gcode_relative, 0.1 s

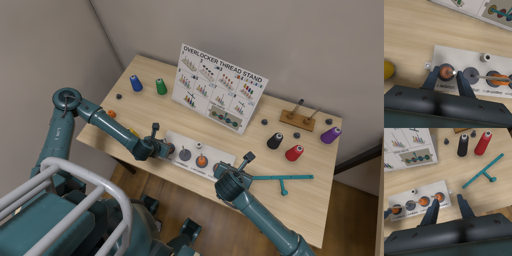R 407 -220 213, 49 0 -87, 0 -100 0, 43. L 416 98 83, 50 0 -87, 0 -100 1, 43. Base. Camera 181 -207 963, 37 24 -90, 46 -88 -5

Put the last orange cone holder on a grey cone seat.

T2 G91 G1 X0.4 Y1.5 Z23.2 A0.0 B0.0 C0.0 S46.5
